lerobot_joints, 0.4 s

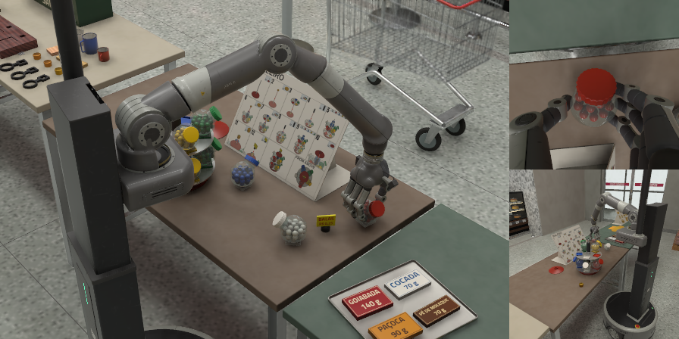R joints 1 67 -17 73 7 52 136, 695 -135 58, -3 0 -100, -99 -10 3, 71, tips 0 -48 176, 30 35 178, 0 46 178, -30 34 178. Torso joints 891. Base. Camera -461 -1587 1493, 38 72 -58, 88 -47 -1
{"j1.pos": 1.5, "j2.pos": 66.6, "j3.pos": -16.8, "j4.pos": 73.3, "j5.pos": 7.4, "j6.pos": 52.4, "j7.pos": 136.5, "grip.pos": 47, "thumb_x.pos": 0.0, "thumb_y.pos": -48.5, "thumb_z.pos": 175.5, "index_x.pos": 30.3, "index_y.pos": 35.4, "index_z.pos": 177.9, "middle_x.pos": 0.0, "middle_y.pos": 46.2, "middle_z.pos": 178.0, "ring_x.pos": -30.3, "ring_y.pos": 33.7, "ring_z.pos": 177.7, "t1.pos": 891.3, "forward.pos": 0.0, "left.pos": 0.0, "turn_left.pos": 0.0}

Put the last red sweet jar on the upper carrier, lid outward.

{"j1.pos": 0.1, "j2.pos": 58.5, "j3.pos": -15.2, "j4.pos": 82.2, "j5.pos": 4.6, "j6.pos": 50.0, "j7.pos": 128.3, "grip.pos": 37, "thumb_x.pos": 0.0, "thumb_y.pos": -23.0, "thumb_z.pos": 170.6, "index_x.pos": 30.3, "index_y.pos": 20.6, "index_z.pos": 174.9, "middle_x.pos": 0.0, "middle_y.pos": 33.2, "middle_z.pos": 176.1, "ring_x.pos": -30.3, "ring_y.pos": 20.0, "ring_z.pos": 174.7, "t1.pos": 891.6, "forward.pos": 0.0, "left.pos": 0.0, "turn_left.pos": 0.0}
